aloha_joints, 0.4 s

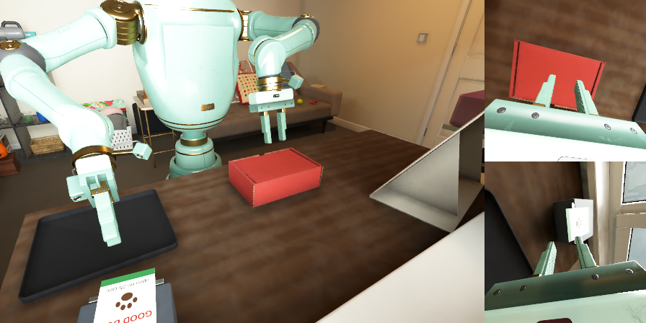R joints 61 63 -76 85 38 -37 -20, 629 -446 112, 78 -9 -62, 62 -6 78, 35. L joints 95 7 -100 79 100 -87 93, 549 -15 160, 26 -3 -96, -15 -99 -1, 35. Torso joints 319. Base. Camera 1007 -458 404, -72 53 -45, 59 81 0
[1.656, 0.125, -1.753, 1.385, 1.744, -1.515, 1.621, 0.32, 1.073, 1.098, -1.319, 1.488, 0.667, -0.644, -0.349, 0.32, 0.319, 0.000, 0.000, 0.000]

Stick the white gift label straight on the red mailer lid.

[1.656, 0.125, -1.753, 1.385, 1.743, -1.515, 1.621, 0.32, 0.882, 1.038, -1.149, 1.435, 0.223, -0.541, -0.090, 0.29, 0.319, 0.000, 0.000, 0.000]
